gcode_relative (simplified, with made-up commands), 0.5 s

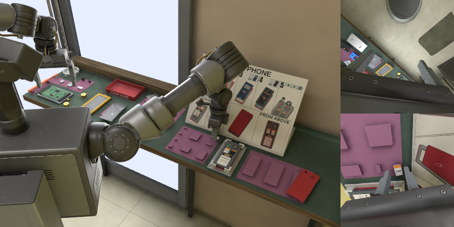R 406 -606 30, 0 0 -100, 90 -43 0, 34. L 386 -16 331, 0 0 -100, 0 100 0, 110. Base. Camera -608 -363 941, 79 -4 -61, -6 -100 -1

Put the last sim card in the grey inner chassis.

T1 G91 G1 X-0.5 Y0.1 Z-7.9 A0.0 B0.0 C0.0 S16.6
